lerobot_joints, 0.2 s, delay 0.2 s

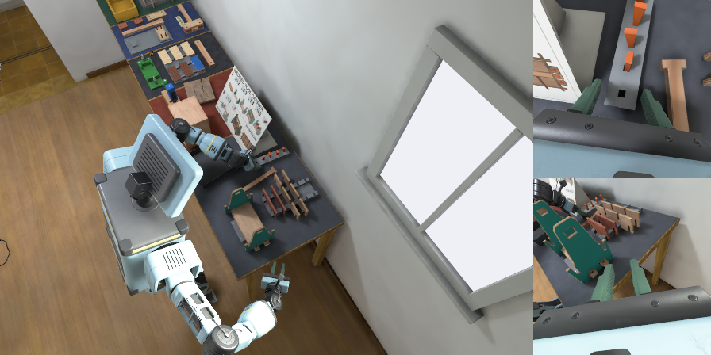R joints -3 106 -21 114 25 26 -131, 421 -372 191, 57 67 -47, 77 -64 1, 27. L joints 84 35 -98 83 -147 56 67, 624 234 36, 62 10 -78, -4 -99 -16, 64. Torso joints 486. Base. Camera 165 -735 1791, 23 43 -87, 88 -48 0
{"right_j1.pos": -3.4, "right_j2.pos": 105.9, "right_j3.pos": -20.9, "right_j4.pos": 113.6, "right_j5.pos": 24.7, "right_j6.pos": 25.7, "right_j7.pos": -131.3, "right_grip.pos": 24, "left_j1.pos": 83.7, "left_j2.pos": 34.9, "left_j3.pos": -97.7, "left_j4.pos": 82.8, "left_j5.pos": -147.5, "left_j6.pos": 55.6, "left_j7.pos": 67.0, "left_grip.pos": 58, "t1.pos": 486.1, "forward.pos": 0.0, "left.pos": 0.0, "turn_left.pos": 0.0}

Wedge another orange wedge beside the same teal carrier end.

{"right_j1.pos": -3.4, "right_j2.pos": 105.9, "right_j3.pos": -20.9, "right_j4.pos": 113.6, "right_j5.pos": 24.7, "right_j6.pos": 25.7, "right_j7.pos": -131.3, "right_grip.pos": 24, "left_j1.pos": 85.2, "left_j2.pos": 39.7, "left_j3.pos": -95.8, "left_j4.pos": 88.9, "left_j5.pos": -152.4, "left_j6.pos": 51.4, "left_j7.pos": 71.9, "left_grip.pos": 29, "t1.pos": 486.1, "forward.pos": 0.0, "left.pos": 0.0, "turn_left.pos": 0.0}
